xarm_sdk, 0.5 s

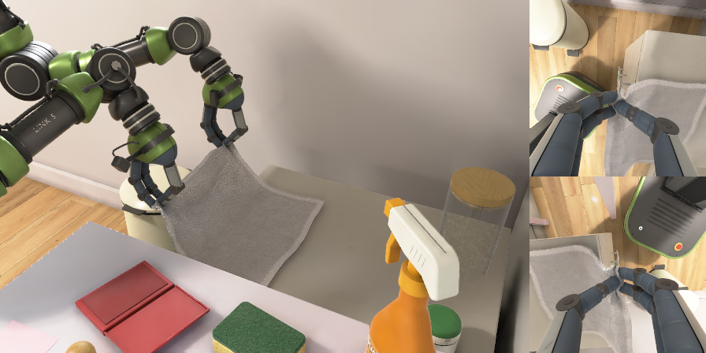R 280 -225 110, 0 1 -100, -48 88 0, 0, tips 0 -6 141, 12 9 145, -12 8 144. L 489 -108 110, 0 0 -100, 49 -87 0, 0, tips 0 5 141, 12 -8 144, -12 -8 144. Camera 21 -938 639, 47 69 -55, 82 -57 0
right.set_servo_cartesian([280.0, -225.1, 110.5, 179.8, 0.3, -151.1])
right.set_gripper_position(0)
right.move_thumb(0.0, -5.8, 141.4)
right.move_index(11.5, 9.1, 144.6)
right.move_middle(-11.5, 7.8, 144.4)
left.set_servo_cartesian([488.6, -107.6, 109.9, -179.8, -0.1, 29.0])
left.set_gripper_position(0)
left.move_thumb(0.0, 4.9, 140.9)
left.move_index(11.5, -8.4, 144.3)
left.move_middle(-11.5, -8.4, 144.4)

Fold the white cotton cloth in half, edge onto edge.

right.set_servo_cartesian([279.6, -223.9, 111.3, 179.5, 0.2, -151.1])
right.move_thumb(0.0, 17.2, 126.4)
right.move_index(11.5, -11.7, 133.6)
right.move_middle(-11.5, -12.0, 134.2)
left.set_servo_cartesian([488.4, -107.5, 110.8, -179.6, -0.1, 29.0])
left.move_thumb(0.0, -16.3, 127.3)
left.move_index(11.5, 11.6, 133.6)
left.move_middle(-11.5, 11.9, 133.3)
